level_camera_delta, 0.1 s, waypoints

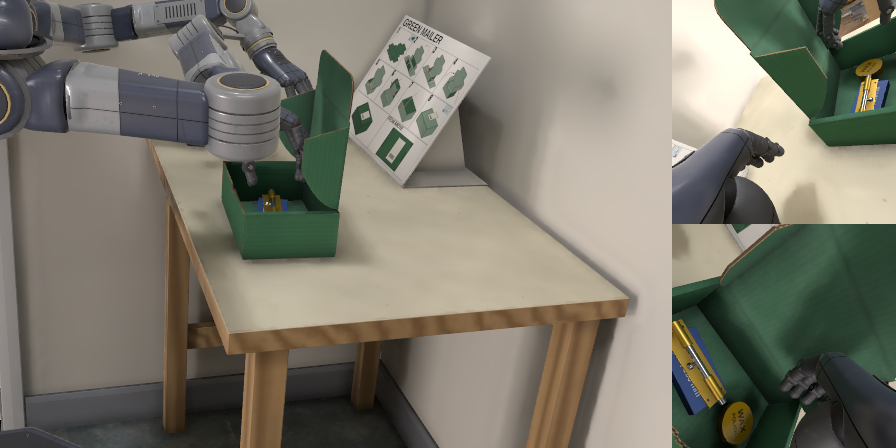R -50 475 1268, 16 94 -30, 92 -3 39, 66, tips 15 6 124, 21 87 125, 4 87 125, -13 87 122, -28 89 109. L -59 476 1563, 11 99 -9, -78 14 61, 96, tips 15 12 123, 21 -104 125, 4 -106 125, -13 -106 122, -28 -104 103. Base. Camera 1389, 4 40 92, 100 -9 0

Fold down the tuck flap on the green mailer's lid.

R506455519518499476488t500505500i500491500m500493500r500493500l500498500 L541507471503532505500t500498501i501500500m500501500r500502500l500501501 B500500500
